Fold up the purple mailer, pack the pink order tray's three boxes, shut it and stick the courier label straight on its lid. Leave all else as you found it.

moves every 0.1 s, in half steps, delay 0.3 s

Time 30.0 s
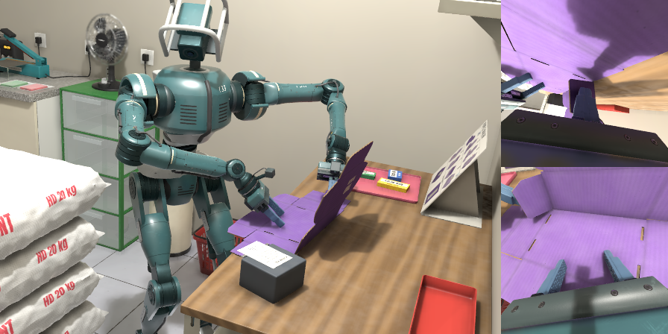C519 R542673629575567498497500400070e431619609 L582666651488565425599500484000e589600761

hold
hold
hold
L503504496
L505504496
hold
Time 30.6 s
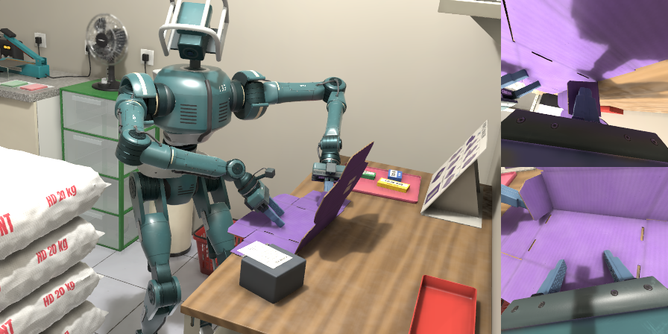C519 R542673629575567498497500400070e431619609 L580666648494566425600500492000e590598757

hold
L497512479507488501500
L492518460511476499500
L499520450508476498500e507522439
L508518452504484500500e505526454
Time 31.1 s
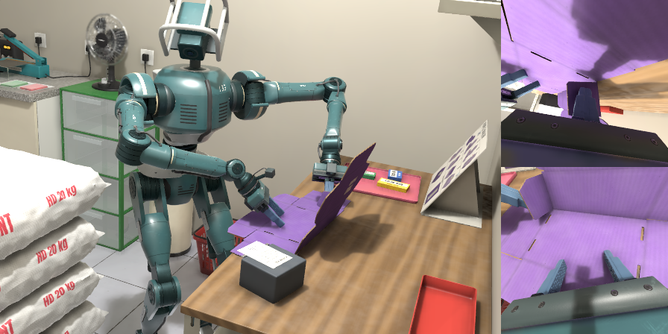C519 R542673629575567498497500400070e431619609 L580666648494566425600500492000e590598756

L510512469503492501500
hold
hold
hold
hold
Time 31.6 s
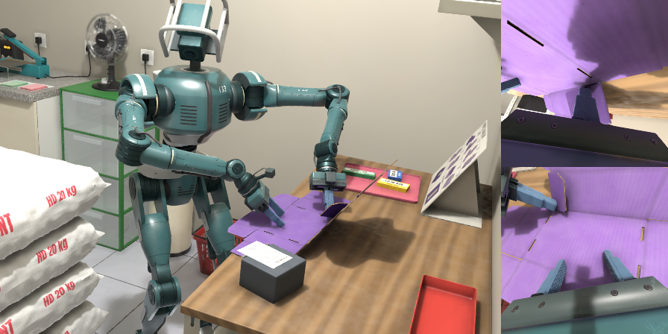C519 R542673629575567498497500400070e431619609 L580670638506571430600500509000e592602744

hold
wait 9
L500502500
L498494525501510502500
L497486550500520500500e496496568
L506484555500526500500e492502572
